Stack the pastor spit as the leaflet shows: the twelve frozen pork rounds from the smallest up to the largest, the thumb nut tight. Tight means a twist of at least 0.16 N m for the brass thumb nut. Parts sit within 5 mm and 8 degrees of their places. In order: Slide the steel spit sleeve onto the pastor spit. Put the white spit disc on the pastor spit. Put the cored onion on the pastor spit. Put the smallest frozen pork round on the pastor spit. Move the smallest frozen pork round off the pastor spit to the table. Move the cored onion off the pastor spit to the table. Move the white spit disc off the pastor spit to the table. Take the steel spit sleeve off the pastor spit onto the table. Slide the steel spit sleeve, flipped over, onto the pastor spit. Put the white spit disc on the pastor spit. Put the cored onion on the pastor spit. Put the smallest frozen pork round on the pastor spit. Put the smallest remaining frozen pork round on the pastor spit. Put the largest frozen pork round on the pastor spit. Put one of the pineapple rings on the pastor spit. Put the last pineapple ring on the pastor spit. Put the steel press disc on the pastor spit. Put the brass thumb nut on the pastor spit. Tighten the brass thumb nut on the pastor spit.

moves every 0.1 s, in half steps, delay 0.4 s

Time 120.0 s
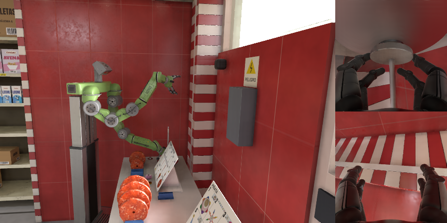C509 R518519711560526576516403520126t518426647i518574647m482574647r482426647e432563656 L504698760552564556431494572084t519551647i518450647m482478644r482523644e399633738

L500476503484500506500t500490500i500517499m500501500r500499500
L498478504484500506500t500485500i500523498m500509499r500491499
L498484501488500505500t500480499i500529496m500515497r500485497
L500488500i500529497
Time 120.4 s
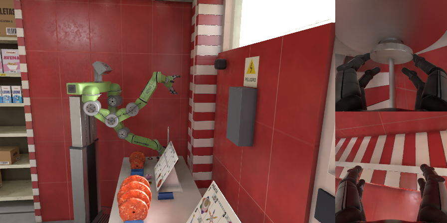C509 R518519711560526576516403520126t518426647i518574647m482574647r482426647e432563656 L504697760551567553431496572085t519551646i518450647m482465646r482535646e399633739

Lt500484500i500523498m500502500r500498500
Lt500487500i500519499m500493502r500507502
Lt500489500i500516499m500489502r500511502
Lt500491500i500514499m500490501r500510501
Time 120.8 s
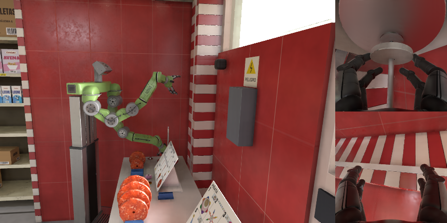C509 R518519711560526576516403520126t518426647i518574647m482574647r482426647e432563656 L504694761549574546431500572084t519551646i518451646m482475644r482525645e398631740

L497496500t500493500i500511500m500491501r500509501
L497490500
L499480498t500489500i500517500m500502500r500498500
L499462498t500485499i500523498m500510498r500490498
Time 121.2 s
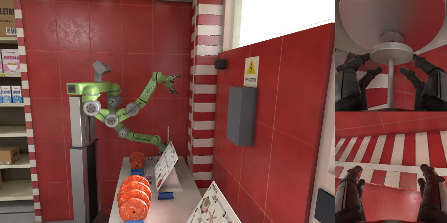C509 R518519711560526576516403520126t518426647i518574647m482574647r482426647e432563656 L504693761548574546431500572085t519551646i518450646m482470646r482531646e399631740

L499442498t500480499i500530497m500516497r500484497
L497428500t500481499i500528497m500511498r500489498
L497422500t500485500i500524498m500501500r500499500
L499420498t500488500i500519499m500493501r500507501
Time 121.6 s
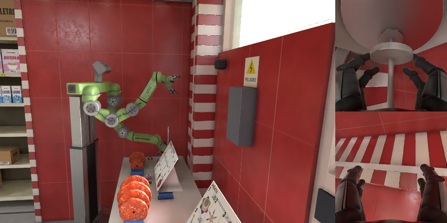C509 R518519711560526576516403520126t518426647i518574647m482574647r482426647e432563656 L504691761548574546431500572085t519551646i518450646m482465646r482535646e398631740

L499420498t500490501i500516500m500490502r500510502
L499420498t500492501i500514500m500490502r500510502
L499418498t500493500i500512500m500492501r500508501
L497418500t500492500i500513500m500496500r500504500
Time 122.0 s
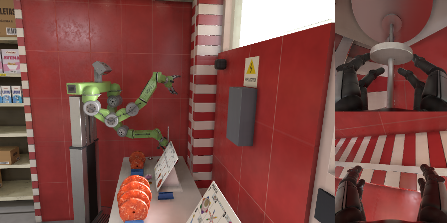C509 R518519711560526576516403520126t518426647i518574647m482574647r482426647e432563656 L504676761549574546431500572084t519551646i518450646m482476644r482525645e397629740

L497420500t500488500i500518499m500503499r500497499
L499420498t500485499i500525498m500511498r500489498
L499420498t500482499i500529497m500514498r500486498
L497418500t500483499i500526497m500509498r500491498
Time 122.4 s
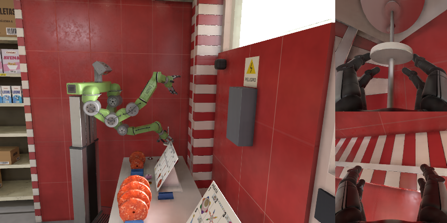C509 R518519711560526576516403520126t518426647i518574647m482574647r482426647e432563656 L504659760549574546431500572085t519551647i518450646m482465646r482536646e398625740

L497418500t500486500i500522499m500499501r500501501
L499420498t500489500i500518499m500492502r500508502
L499420498t500491500i500515500m500490502r500510502
L499420498t500492500i500513500m500491501r500509501
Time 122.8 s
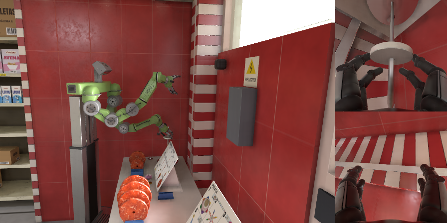C509 R518519711560526576516403520126t518426647i518574647m482574647r482426647e432563656 L504642761549574546431500572084t519550646i518450646m482475644r482525645e400621740

L497422500t500493500i500512500m500493500r500507500
L496428498t500492500i500513500m500497500r500503500
L497432497t500488500i500519499m500504499r500496499
L495430494t500483500i500525498m500511498r500489498
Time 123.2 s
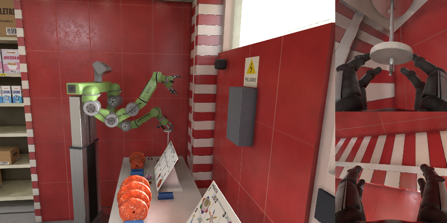C509 R518519711560526576516403520126t518426647i518574647m482574647r482426647e432563656 L504625761549574546431500572085t519551646i518450646m482468646r482532646e405615739

L490432485t500480499i500530496m500515497r500485497
L474456457t500482499i500527497m500509498r500491498
L454490428t500486500i500522499m500499501r500501501
L446522415t500488500i500518499m500492502r500508502
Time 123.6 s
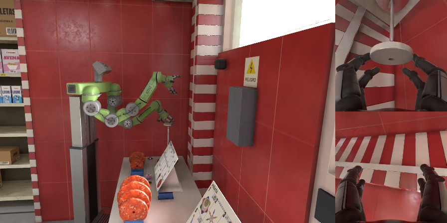C509 R518519711560526576516403520126t518426647i518574647m482574647r482426647e432563656 L504610760548574546431500572085t519551646i518450646m482467646r482534646e410608738

L446546415500502500500t500490500i500515499m500489502r500511502
L448562418500504500500t500492500i500513500m500491501r500509501
L451568421498506501500t500493500i500512500m500493501r500507501
L452572423498510501500t500492500i500514500m500498500r500502500
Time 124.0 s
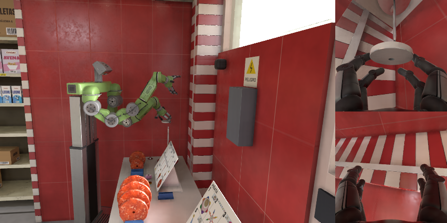C509 R518519711560526576516403520126t518426647i518574647m482574647r482426647e432563656 L498604750549574546431500572084t519551646i518450646m482475644r482525645e409604735

L453572424498512501500t500488500i500520499m500505499r500495499
L452572425500514500500t500483500i500526498m500511498r500488498
L451572424500516500500t500482499i500527497m500512498r500488498
L451570424498518501500t500484499i500524498m500505499r500495499
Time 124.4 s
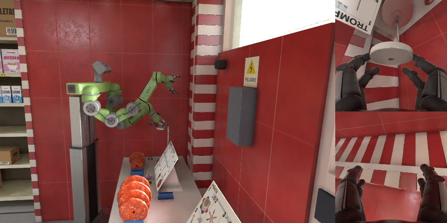C509 R518519711560526576516403520126t518426647i518574647m482574647r482426647e432563656 L488616733551574545434500575085t519551646i518450646m482465646r482536646e398610733

L451570424498520501500t500487500i500520499m500497501r500504501
L451570424498522501500t500490501i500516500m500492502r500509502
L452570425500522503500t500492501i500514500m500491502r500510502
L452568425498522501500t500492500i500512500m500492501r500508501
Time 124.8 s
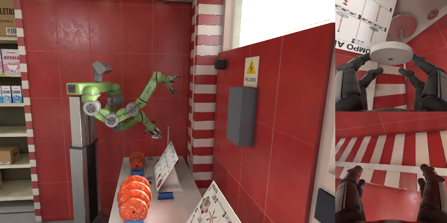C509 R518519711560526576516403520126t518426647i518574647m482574647r482426647e432563656 L479630718555574540441500581084t519551646i518450646m482474644r482526645e388615735

L451568424500524500500t500493500i500511500m500494500
L449568422500526500500t500490500i500515500m500500499r500499500
L451566421498526501500t500486500i500521499m500508499r500492499
L451564421498528501500t500481499i500528497m500514498r500485497
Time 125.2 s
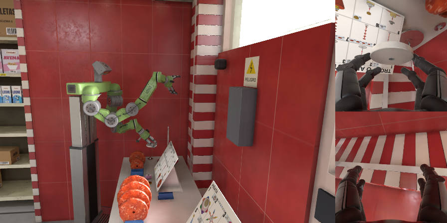C509 R518519711560526576516403520126t518426647i518574647m482574647r482426647e432563656 L468647700560574530455500589084t519551647i518451646m482468646r482534646e383619737

L449564422498530501500
L448562421498530501500t500484499i500524498m500503499r500497499
L449560420498530501500t500488500i500519499m500494501r500506502
L449560420498532501500t500490500i500516499m500490502r500510502
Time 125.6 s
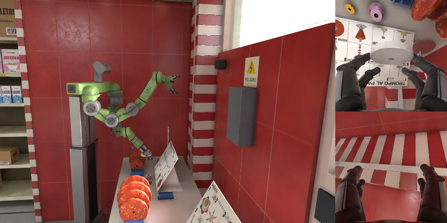C509 R518519711560526576516403520126t518426647i518574647m482574647r482426647e432563656 L459659685564574521470499595085t519551647i518450646m482467646r482534646e381623738

L448558418498532501500t500492500i500514500m500490502r500510502
L448556418498532501500t500493500i500512500m500492501r500508501
L447554416498534501500r500506500
L447552416498536501500t500490500i500516499m500501499r500499499
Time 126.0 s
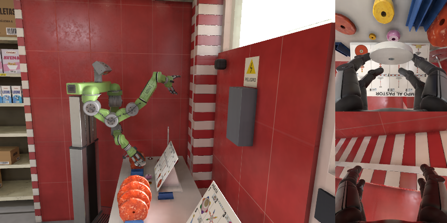C509 R518519711560526576516403520126t518426647i518574647m482574647r482426647e432563656 L449673668567574507490499600084t519550646i518450646m482475644r482525645e381626736

L448548418498536501500t500486500i500523499m500508499r500492499
L456542427498532501500t500481499i500529497m500515497r500485497
L464534439498526501500i500528497m500512498r500489498
L475522458498520501500t500484500i500523498m500503500r500498500
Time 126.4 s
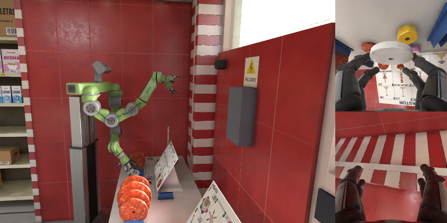C509 R518519711560526576516403520126t518426647i518574647m482574647r482426647e432563656 L438685650567574492514499599085t519551646i518450646m482464646r482536646e381628730

L483514477498512501500t500488500i500519499m500494502r500507502
L493508492498506501500t500490500i500516499m500490502r500510502
L497500497t500491500i500513499m500490501r500509501
Lt500492501i500512500m500492501r500507501
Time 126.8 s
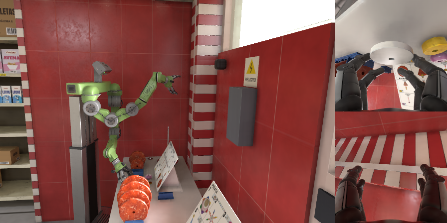C509 R518519711560526576516403520126t518426647i518574647m482574647r482426647e432563656 L428695633563574476536499593084t519551646i518451646m482477644r482524644e381630722

Lt500493500i500511500m500494500r500505500
L500500500t500490500i500517500m500502500r500499500
L500508500t500485500i500523499m500509499r500491499
L498518501t500481499i500529497m500515497r500485497
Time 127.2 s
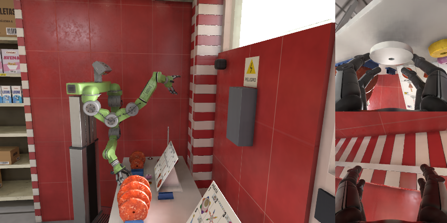C509 R518519711560526576516403520126t518426647i518574647m482574647r482426647e432563656 L427697631561574473540500592085t519551646i518450646m482467646r482534646e381630721

L498526501t500482499i500527497m500511498r500489498
L498530501t500485500i500522499m500501500r500499500
L497526500t500488500i500518499m500493501r500507501
L497522503t500491500i500515500m500490502r500510502
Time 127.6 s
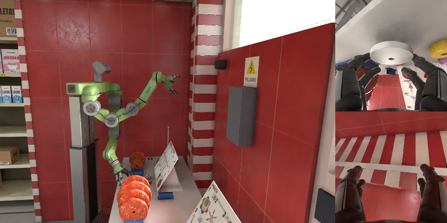C509 R518519711560526576516403520126t518426647i518574647m482574647r482426647e432563656 L427698631561574473540500592084t519551646i518450646m482470646r482531646e381630721

L497512500t500492500i500513500m500490501r500510501
L498506501t500493500i500512500m500492501r500508501
L498502501m500496500r500504500
Li500511500m500501500r500499500
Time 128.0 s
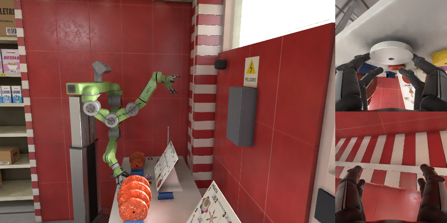C509 R518519711560526576516403520126t518426647i518574647m482574647r482426647e432563656 L427703631561574473540500592084t519551646i518450646m482474645r482526645e381631720

Lt500498500i500504500
Lt500501500i500499500m500501500r500499500
Lt500501500i500499500m500499500r500501500
Lt500501500i500498500m500498500r500502500
Lt500502500i500497500m500497500r500503500
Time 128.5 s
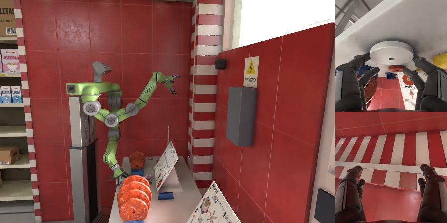C509 R518519711560526576516403520126t518426647i518574647m482574647r482426647e432563656 L427705631561574473540500592085t519551646i518450646m482465646r482536646e381631719

Lt500505500i500493500m500492500r500508500
Lt500509500i500486500m500482500r500518500
Li500483499m500480500r500520500
Lt500503500i500486499m500485500
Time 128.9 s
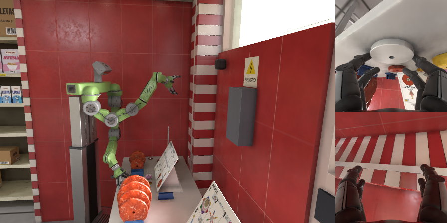C509 R518519711560526576516403520126t518426647i518574647m482574647r482426647e432563656 L427705631561575473540501592089t519553646i518449646m482464646r482536646e381631719

Lt500498500i500492499r500507500
Lt500497500i500502500
Li500507501
Lt500498500i500509501
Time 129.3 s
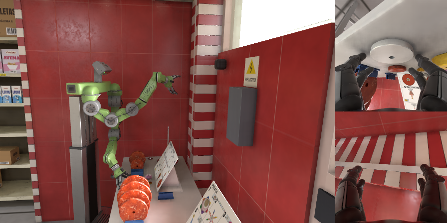C509 R518519711560526576516403520126t518426647i518574647m482574647r482426647e432563656 L427705631561575473540500592109t519561646i518436646m482449647r482552647e381631719

Lt500498501i500507501
Li500503500
Li500503501m500503501r500497501
Lt500494501i500510502m500510501r500489501
Lt500490501i500517502m500517501r500483501
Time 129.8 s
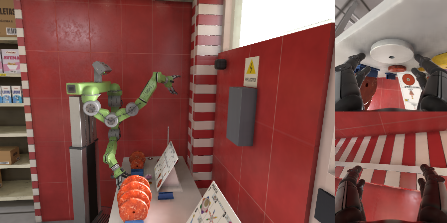C509 R518519711560526576516403520126t518426647i518574647m482574647r482426647e432563656 L427705631561575473540500592106t519559646i518437646m482442646r482559647e381631719

L498500501i500515502m500512501r500488501
L495490504t500497500i500508500m500502500r500498500
L492476507t500500499i500501499m500498499r500503499
L497450508t500502499i500496499m500494499r500507499
L503432516504500502500t500499499i500498499m500497499r500503499
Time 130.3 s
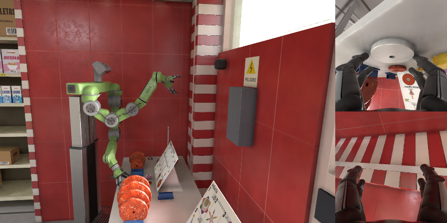C509 R518519711560526576516403520126t518426647i518574647m482574647r482426647e432563656 L427705630561575473540500592093t518554648i518445648m482451647r482549648e381631719

L525418526507498505500t500491499i500510499m500509499r500491499
L546416535510496505500t500485499i500519499m500519498r500481498
L559418544511496504500t500497500i500499500m500501500r500499500
L567424551511496504500t500498500i500498500m500499500r500501500
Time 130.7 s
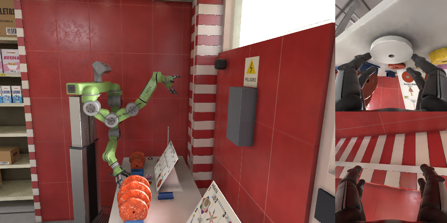C509 R518519711560526576516403520126t518426647i518574647m482574647r482426647e432563656 L426700632561575473540500592088t518552647i518448647m482453647r482548647e381631722

L572432557511494504500t500494501i500502500m500502501r500498501
L575440560511492504500t500489500i500511499m500512500r500489500
L577446563511492504500t500488500i500512500r500488500
L572452559508492503500t500495500i500512500m500505500r500495500
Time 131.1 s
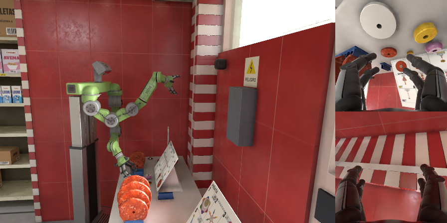C509 R518519711560526576516403520126t518426647i518574647m482574647r482426647e432563656 L434683639558578478539496592067t518542646i518459647m482464646r482537646e382627728

L540472534506496500500t500495500i500505500m500503500r500496500
L512492511i500505500
Lt500495499i500506499m500508499r500492499
Lt500499500i500501500m500501500r500499500
